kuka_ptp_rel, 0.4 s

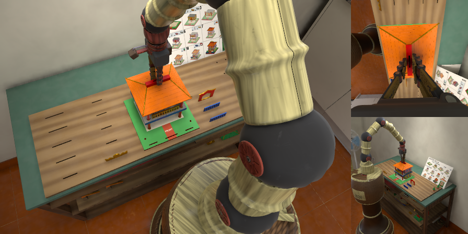R joints 26 11 34 97 -1 38 89, 500 -232 255, 0 -1 -100, 91 -42 0, 15. Torso joints 329. Base. Camera 120 173 984, 27 -39 -88, -76 -65 6

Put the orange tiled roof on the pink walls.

PTP_REL {A1 0.04, A2 0.47, A3 0.32, A4 -0.12, A5 0.00, A6 -0.66, A7 -0.04}
GRIP(11.9)
